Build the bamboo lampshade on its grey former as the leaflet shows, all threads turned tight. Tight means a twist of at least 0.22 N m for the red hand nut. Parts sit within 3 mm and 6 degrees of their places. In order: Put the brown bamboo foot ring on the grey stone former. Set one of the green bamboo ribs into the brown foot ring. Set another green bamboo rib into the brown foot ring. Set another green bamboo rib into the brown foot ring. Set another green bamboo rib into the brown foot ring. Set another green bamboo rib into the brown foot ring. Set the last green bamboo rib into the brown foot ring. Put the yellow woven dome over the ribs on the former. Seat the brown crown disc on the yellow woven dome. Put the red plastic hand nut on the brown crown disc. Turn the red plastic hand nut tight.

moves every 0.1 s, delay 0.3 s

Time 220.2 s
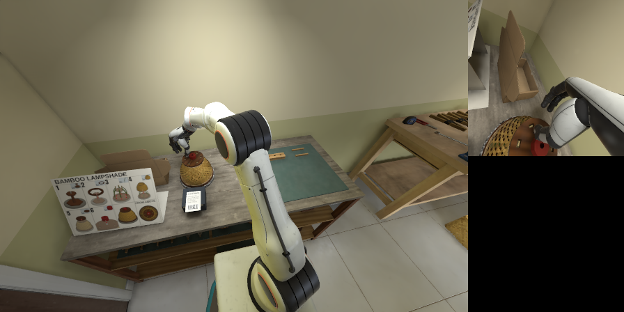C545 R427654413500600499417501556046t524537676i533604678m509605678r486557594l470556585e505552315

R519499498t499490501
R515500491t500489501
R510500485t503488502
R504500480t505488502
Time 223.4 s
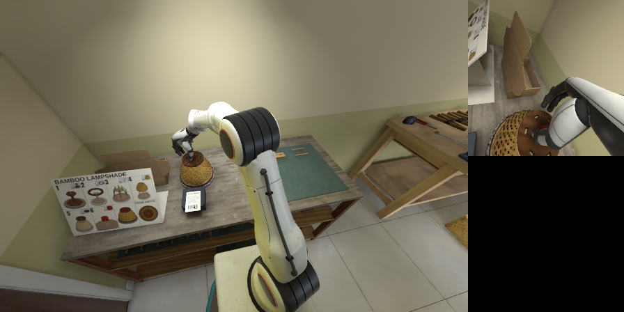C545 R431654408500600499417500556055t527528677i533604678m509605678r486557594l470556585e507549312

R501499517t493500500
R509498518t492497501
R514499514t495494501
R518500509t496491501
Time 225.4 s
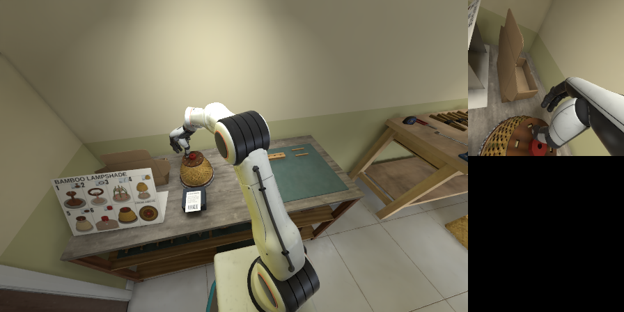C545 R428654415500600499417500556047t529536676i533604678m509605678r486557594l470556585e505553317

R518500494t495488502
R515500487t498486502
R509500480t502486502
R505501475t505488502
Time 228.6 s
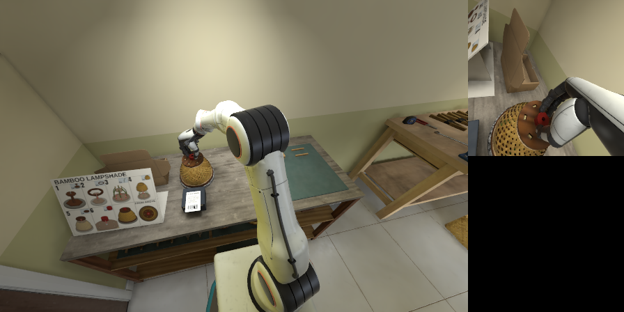C545 R440655407500600500421500561027t521538676i534587678m508588678r486557589l470556580e512546308

R502500499500517499500t502526493i497486496m500485494r500501496l500501497
R502500499501517499500r500501496l500501497
R502500498501517499500r499501497l500501497
R502501498500516499500r499501497
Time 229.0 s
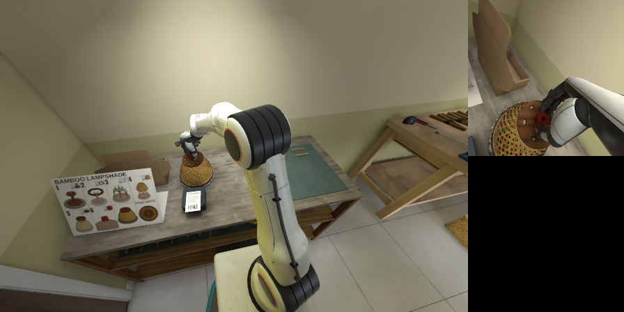C545 R440655408500600499438501578027t522539676i534587678m509587678r486558585l470557576e511544306

R502501498500517499500
R502500499500517499500r500502499l500501499
R502500499500510499500
R502500499500503499500
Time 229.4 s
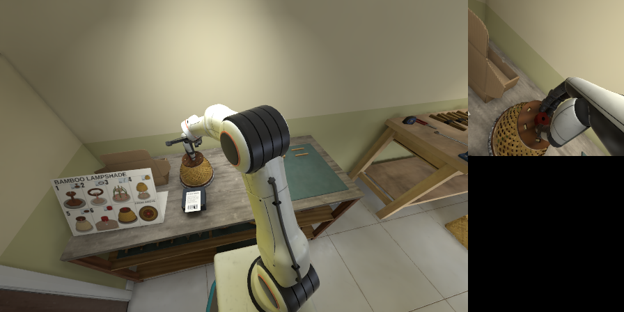C545 R440655408499600499460500591027t522539676i534587678m509587678r486559580l469559573e509543303

hold
R502500498500500499500
hold
hold
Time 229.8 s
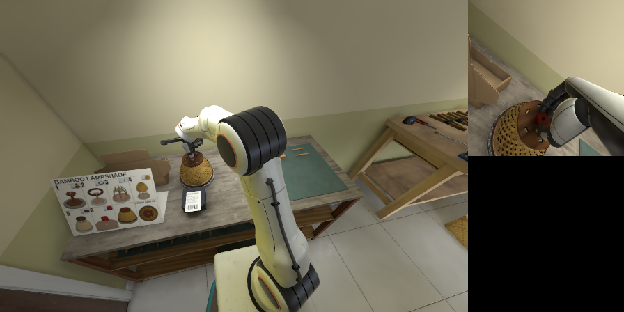C545 R440655408499600500472500596027t522539676i534587678m509587678r486560580l469560572e508544302

R502501498500511500500
R502501498500521499500
R502501499500525499500
R502501499500525499500
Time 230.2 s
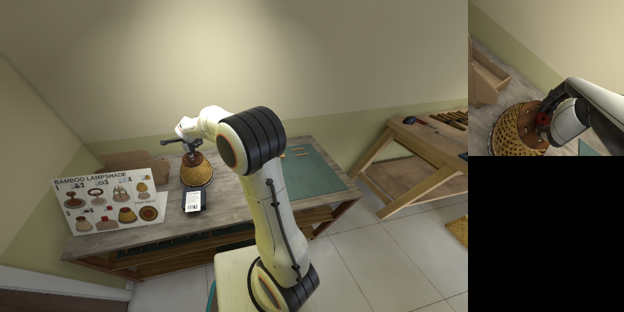C545 R440655408500600500474500596027t522539676i534587678m509587678r486560580l469560572e508544302

R502500498500520499500
R502500498500510499500
hold
hold
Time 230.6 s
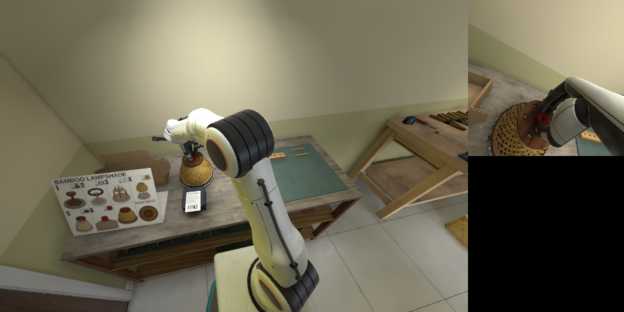C545 R441655408499600500510500600027t522539676i534587678m509587678r486560580l469560572e503545302

R502501499499514499500
R502501499499528499500
R502501498500529499500
R501501498500524499500
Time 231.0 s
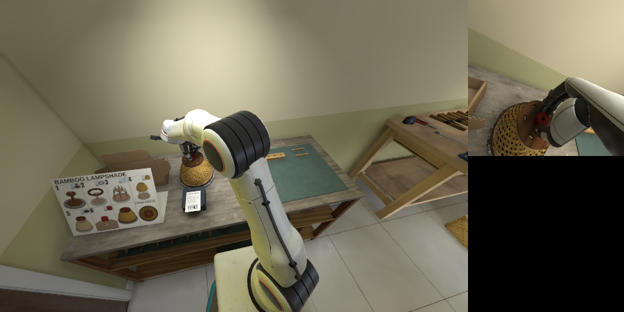C545 R441655408499600500523500597027t522539676i534587678m509587678r486560580l469560572e500547304

R501501498499514499500
hold
hold
Rt501520495i498490497m499488495r500501499
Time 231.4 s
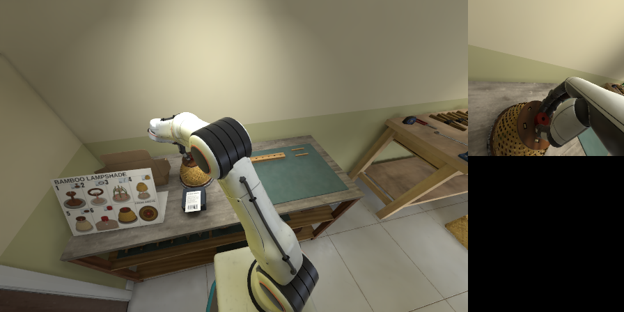C545 R441655408500600501554500584027t522539676i534587678m509587678r486560580l469560572e494552307

Rt500507499i499497499m500496499
Rt500499500i500501500m500501500r500499500
Rt500499500i500501500m500501500r500499500
Rt500498500i500502500m500502500
Rt500498500i500502500m500502500
Rt500495500i500507500m500507500r500500502l500499502
Rt500491500i500515499m500515499r500499505
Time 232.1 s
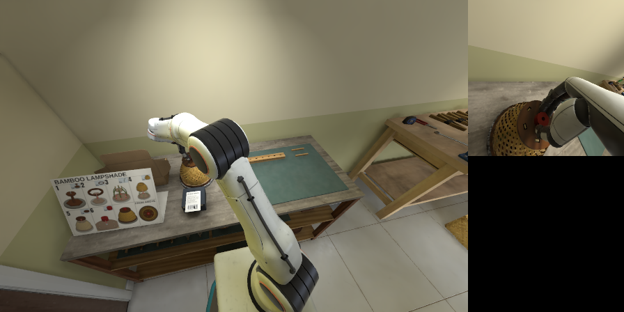C545 R441655408500600500555500583031t522537677i534589678m509589678r486560580l469560572e493553308

Rt500491500i499515499m500514499l501497507
Rt500496500i499508500m500508500r500498509l501499504
Rm500502500l501498507
Rt500501500r500499506l501499506
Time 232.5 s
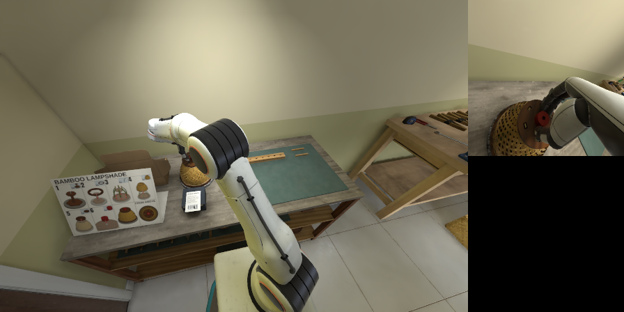C545 R441655407500600500555500583044t522532677i534597678m509597678r486559582l468559574e493553308

R502498500500497501500t500501500l501498504
R501498500500483501500r500500503l500500502
R501499499500468500500l500500501
R502498498500460501500
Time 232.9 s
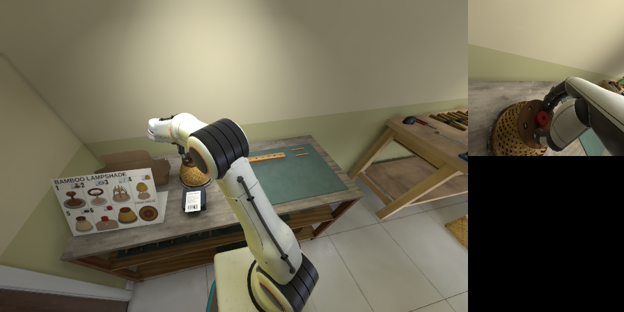C545 R441655407500600500555500584056t522527677i533605678m509605678r486557591l470556582e493553308

R502498499500460502500
R501497499501467502500
R501498499501475502500
R501498499500478502500
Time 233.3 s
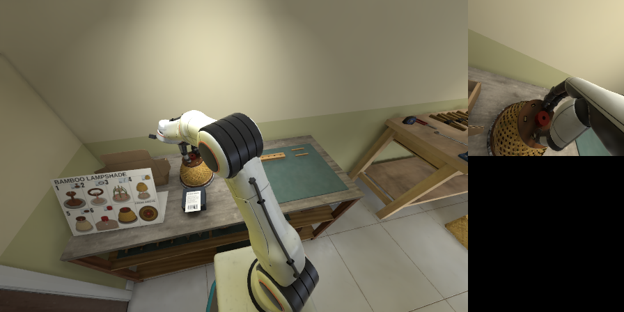C545 R441655407501600499517501599055t522528677i533605678m509605678r486557594l470556584e500547304

R502498500500480502500
R502498501500482501500
R502498500500483501500
R502498500500484502500
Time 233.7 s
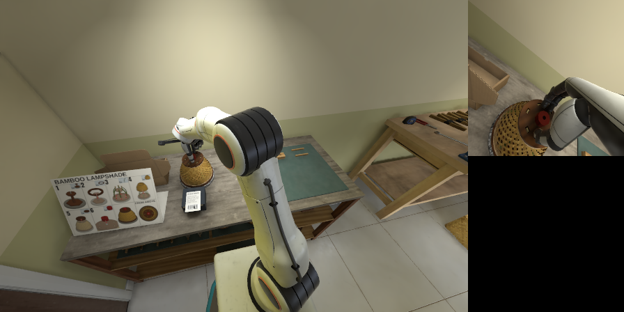C545 R440655407501600499473501596055t522528677i533605678m509605678r486557594l470556584e507544302

R501499499500484502500
R501499500500483501500
R501499500500483501500
R501498500499482501500
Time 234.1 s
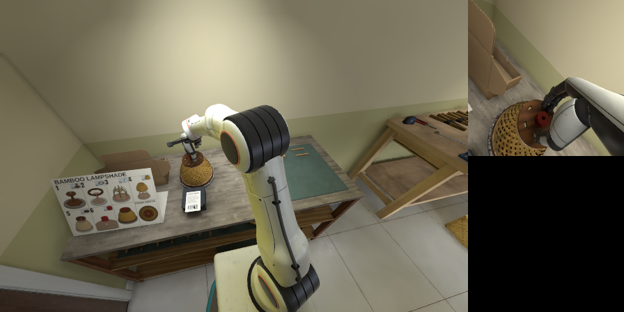C545 R440655407501600500449501586055t522528677i533605678m509605678r486557594l470556584e510544304

R501498499499481501500
R501498500500482502500
R501499499500488502500
hold
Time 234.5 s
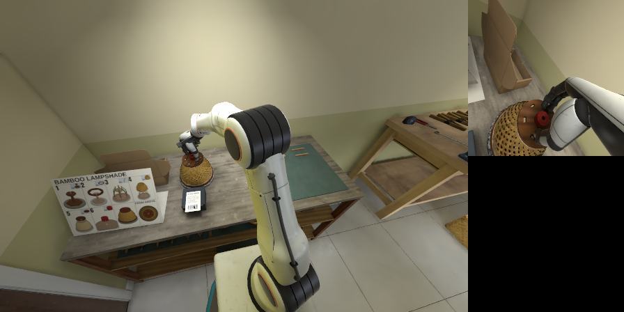C545 R440655407501600500428501569055t522528677i533605678m509605678r486557594l470556584e511545307

R501499499
hold
Rt500502500i500498500m500498500
Rt500505500i500495500m500495500
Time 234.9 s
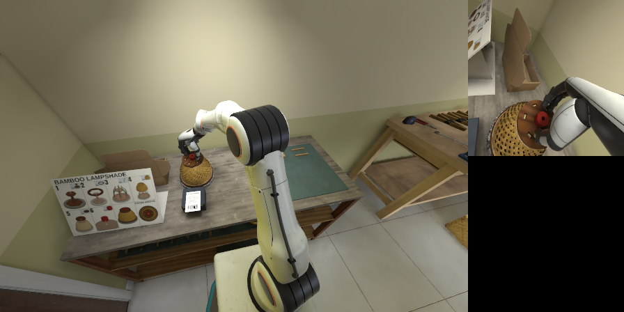C545 R440655407500600501417500555055t522528677i533605678m509605678r486557594l470556584e511546310

Ri500495500
Rt500504500i500495500m500495500
Rt500504500i500494500m500495500
Rt500504500i500494500m500495500
Rt499504500i500494500m500495500
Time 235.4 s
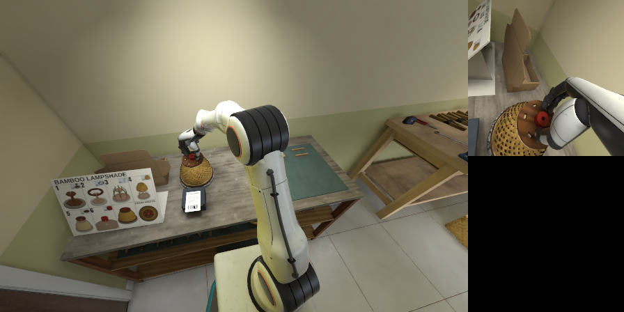C545 R440655407500600500417500555047t522532677i533601678m509601678r486557594l470556584e512547310

Rt499504500i500494500m500495500
Rt500499500i500494500m500495500
Rt500499500i500494500m500495500
Ri500499500m500495500
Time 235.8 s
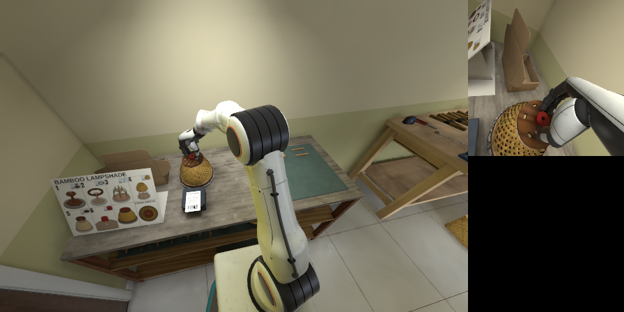C545 R440655407500600500417500555037t522536677i533593678m509595678r486557594l470556584e512547310

Rm500495500
Rt500510498i500494498m500497498r500500499
Rt501519496i499489497m499494497r500500496l501501497
Rt502527493i498485496m499489495l501501496
Rt502523494i498487496m499490496r500500496
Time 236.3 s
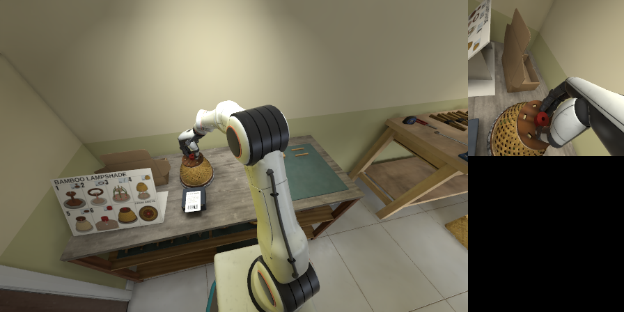C545 R440655408500600500417500555032t521535677i533589679m509588679r486557594l470556584e512547310

Rt502519495i498489496m500492496r499500496l501501497
R502499499500506500500r499500496l501501497
R502499499500514500500m500492497r500501496l500501497
R502499499500517499500t502520495i498488497m500491497r500501496l500500497
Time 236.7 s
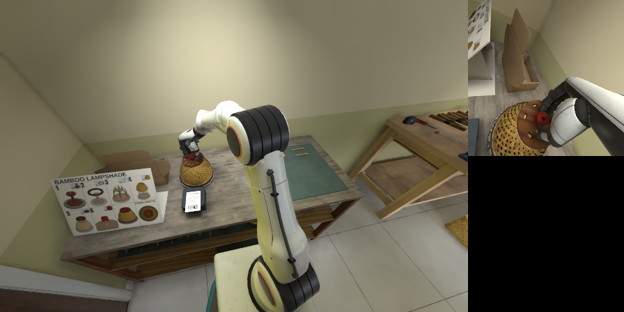C545 R440655407500600500417500555029t521538677i534588678m508588678r486557589l470557580e512547310

R501499499500517499500t503523494i498486496m499489496r500501496l500501497
R501499499500518500500t503526493i497484495m499487495r500501496l500501497
R502499499500518500500t503527492l500501497
R501499499501517499500r499502498
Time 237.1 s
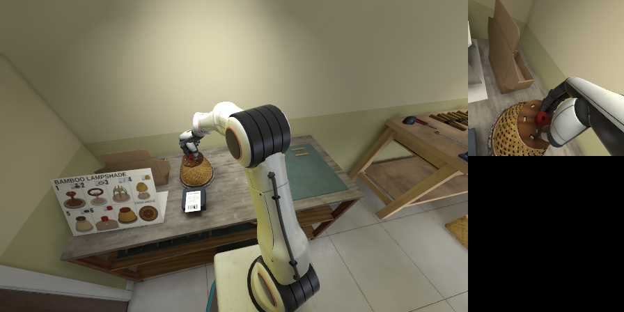C545 R440655407500600499429500571029t521538676i534588678m509589678r486558584l470558576e511545307

R501499499501516498500t504527492r499502498l500501498
R501499498500516499500
R502499499500518499500
R501499499501515499500
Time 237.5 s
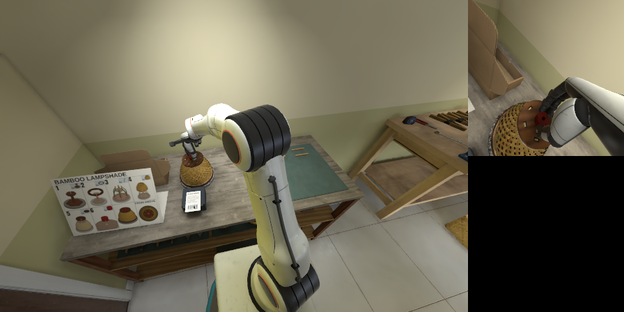C545 R440655408499600499451500587028t520538676i534588678m509588677r486559581l469559573e510544304

R501499499
R501499499500502499500
Rt504524493i498486495m500489495r500501499
Rt504522494i498487496m500490496
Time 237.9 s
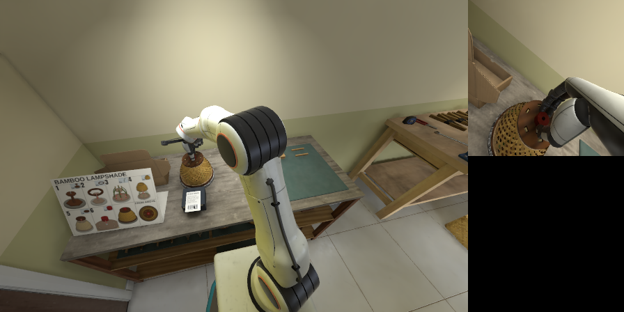C545 R440655408499600500471500596028t521538676i534588678m509588677r486560580l469560572e508544302

R502499499500505500500t504521494
R502499498500515500500t503519495i498489497m500492497
R502499498500522499500t504523494i497487496m499490496
R501499499500524499500t504525493i497485495m499488495
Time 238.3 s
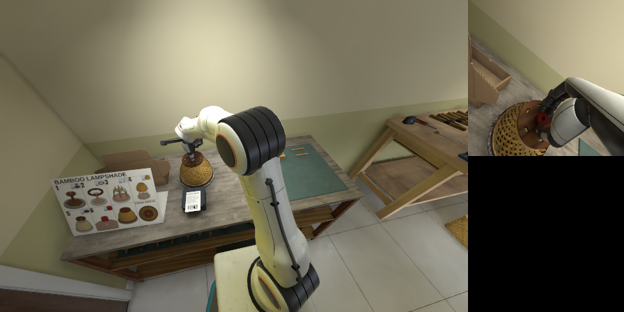C545 R440655408500600500475500597028t521538676i534587678m509588677r486561579l469560572e507544302

R501499499500524499500t504527493i497484495m499487495
R502499499500517499500t505527492
hold
Rt507527492i497486495
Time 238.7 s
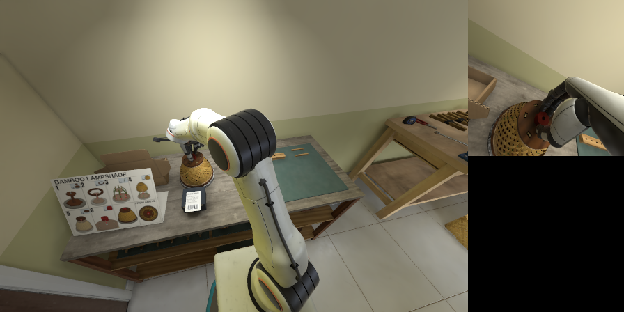C545 R441655408499600500504500600028t520538676i534587678m509588678r486561579l469560572e504545302

hold
hold
R502499499500511500500
R502499499500525500500
R502499499500529499500
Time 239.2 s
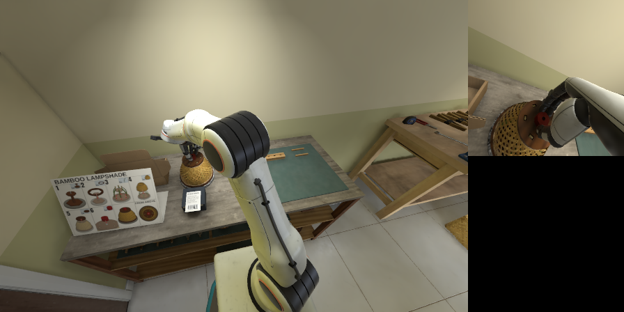C545 R441655408500600500514500599028t519538676i534587678m509588678r486561579l469560572e501546303

R501499498499526499500t509527492
R502499498499517499500
hold
hold
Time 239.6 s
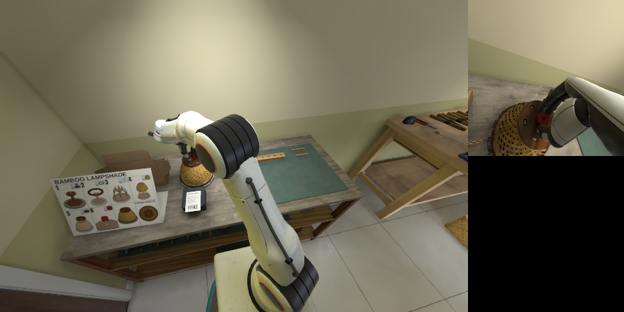C545 R441655408499600501546500589027t517539676i534586678m509589678r486561579l469560572e495552306

R502499498500501500500t511523494i497487496m500488495
Rt505511498i499494498m500494498
Rt500499500i500501500m499500500
Rt500499500m500501500
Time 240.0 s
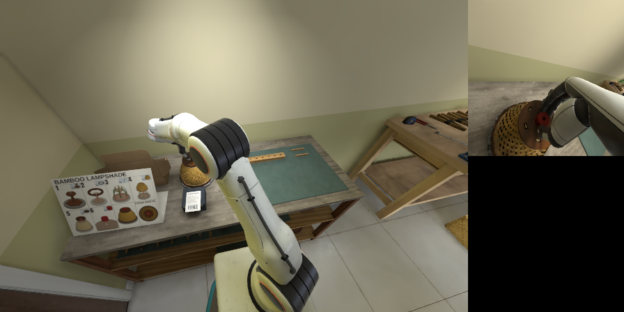C545 R441655408500600500554500584027t517539676i534586678m509589678r486561579l469560572e493553307

Rt500498500i499502500m500502500
Rt500498500i499501500m500502500
Rt500496500i500503500m500504500
Rt502492500i500513499m500510500r500498506l501498505
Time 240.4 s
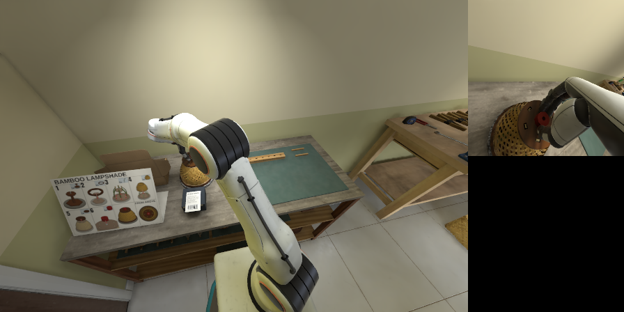C545 R441655407500600500555500583030t517537676i535588678m508590678r486561579l469560572e493553307

Rt503491500i500517499m500512500r500498505l500498504
Rt503495501i499513500r500497509l501497508
Rt502499501i499504501r500499505l500499503
Rl502497505
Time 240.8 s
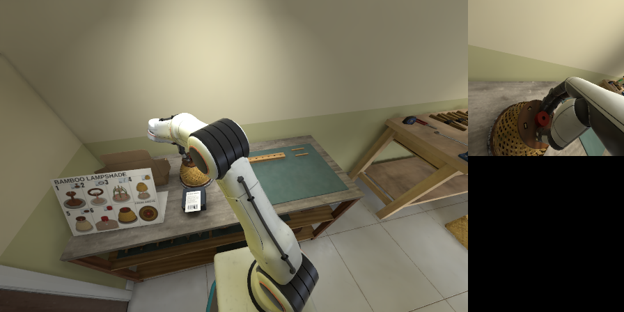C545 R441655407500600500555500583045t518531676i534597678m509598678r486559582l469558574e493553307

Rt501501500i500498500r500500503l501498504
R501499500500487500500
R501499500500470500500r500500503
R502497499500462501500r500500503l500501502
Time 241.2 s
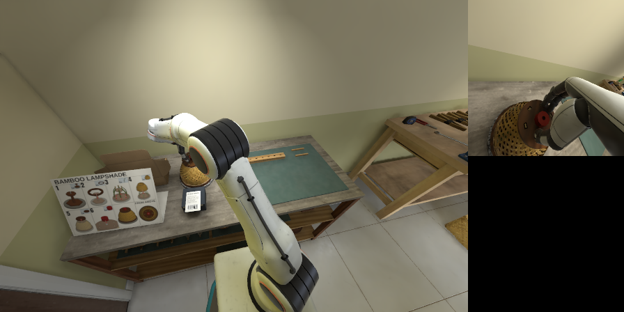C545 R441655407500600500555500583055t520528677i533605678m509604678r486558589l470555581e493553307

R502497499500459502500
R501498499500465502500
R501498499500474502500
R501498500500477502500
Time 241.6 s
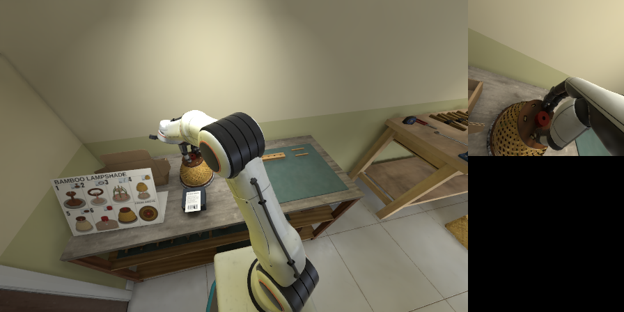C545 R440655407501600499513501599054t521529677i534604678m508604678r486557593l470555584e499548304

R502497500500479502500
R502497500500481502500
R502498500501483501500
R502498500501484501500
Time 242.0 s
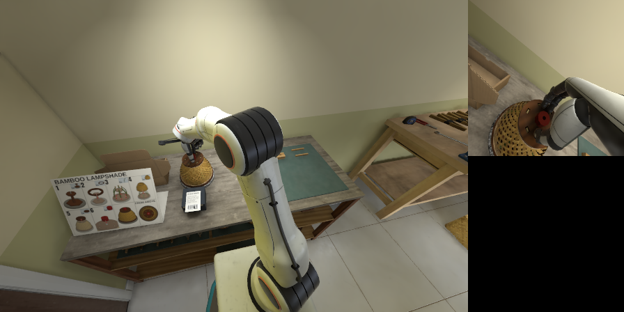C545 R440655407501600499472501596054t521529677i534604678m508604678r486558593l469555585e506544302

R501498499500484502500
R501498500499484502500
R501499500499483501500
R501499500500482501500
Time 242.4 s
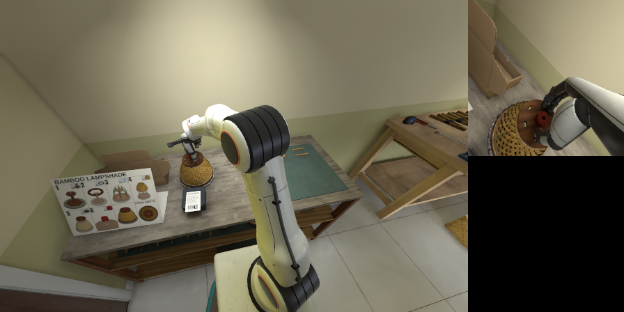C545 R440655407501600500445500584054t521529677i534604678m508604678r486558593l469555585e510544304

R501498500500481502500
R501498500500482502500
R501498500500486501500
R501499500499493501500
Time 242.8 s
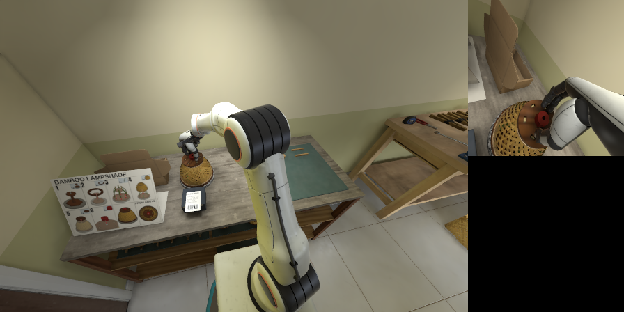C545 R440655407501600500427501568054t521529677i534604678m508604678r486557593l469555585e511545307

hold
hold
R501498499
hold
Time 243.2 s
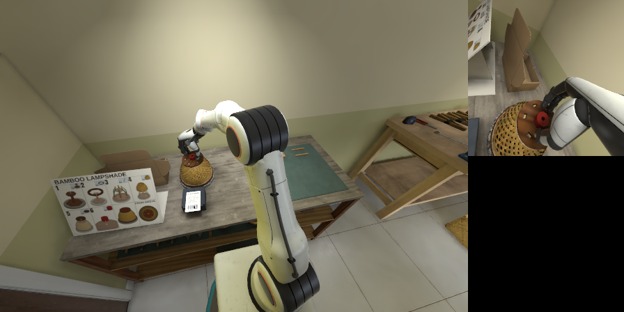C545 R440655408500600500416501555054t521529677i534604678m508604678r486557593l469555585e511547310

Rt501503500i500497500m500497500
Rt501506500i500495500m500495500
Ri500495500m500495500
Rt500505500i500495500m501495500
Rt500504500i500495500m501495500
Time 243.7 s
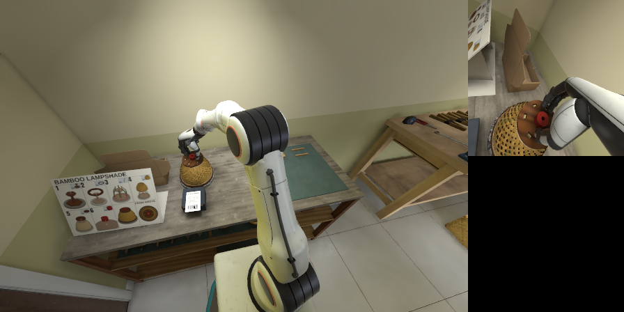C545 R440655408500600499417500555051t521530677i534603678m508602678r486557593l469555585e511547310

Rt500505500i500495500m500495500
Rt500500499i500495500m500494500
Rt500499500i500495500m500494500
Ri500495500m500494500
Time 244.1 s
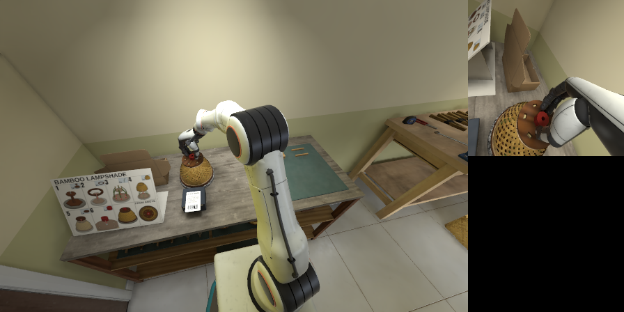C545 R440655408500600499417500555037t522536677i534595678m509595678r486557593l469555585e511547310

Ri500495500m500494500
Ri500495500m500499500
Rt500506499i500498500m500497499
Rt501517496i499494497m499493496r500500497l501501497
Rt502527493i498489496m499488495r500500496l501501496
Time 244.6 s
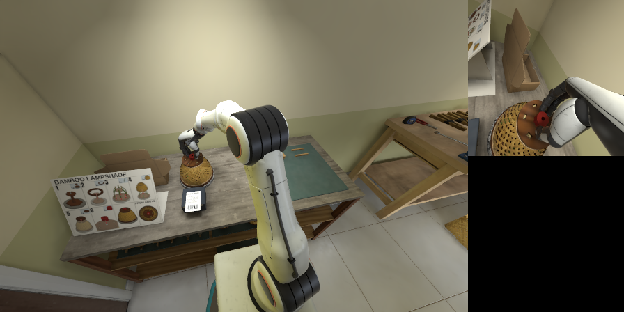C545 R440655408500600500417500555033t521535677i534589678m509588679r486557593l469555585e511547310

R501499499500501500500t502524493m499488495r500500496
R501499499500508500500r500500496l501501496
R501499499500515500500t502524494i498488497m500488495r500500496
R502499499501518500500t504527492i498488496m500486494r500501496l501501497
R502499499501518499500i498488496r500501496l500501497
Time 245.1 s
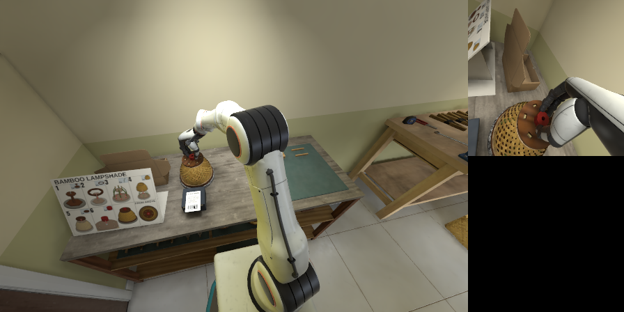C545 R440655407500600499418500557029t521538676i534588678m509588678r486558589l470556581e511546309

R502499500500517499500t508527493m499485494r500501496l500501497
R502499500500517499500t510527493m498484494r499501496l500501497
R502499499501517499500t512527493r499501496l500501497
R502499499501518499500
